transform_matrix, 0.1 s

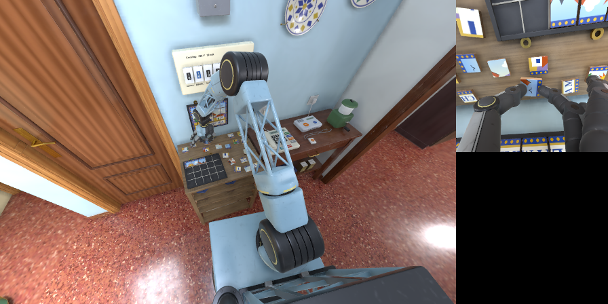R 791 201 73, 14 0 -99, 4 100 1, 21, tips 0 -22 176, 30 109 169, 0 22 179, -30 109 169. Camera 14 189 893, 61 -12 -78, -19 -98 0
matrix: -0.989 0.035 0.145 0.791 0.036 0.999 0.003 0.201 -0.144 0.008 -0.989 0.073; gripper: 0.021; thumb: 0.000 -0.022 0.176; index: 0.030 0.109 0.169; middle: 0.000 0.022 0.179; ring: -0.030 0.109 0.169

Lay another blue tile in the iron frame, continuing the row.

matrix: -0.905 0.407 0.124 0.757 0.403 0.913 -0.056 0.205 -0.136 -0.001 -0.991 0.077; gripper: 0.006; thumb: 0.000 -0.014 0.173; index: 0.030 0.103 0.172; middle: 0.000 0.009 0.174; ring: -0.030 0.103 0.172
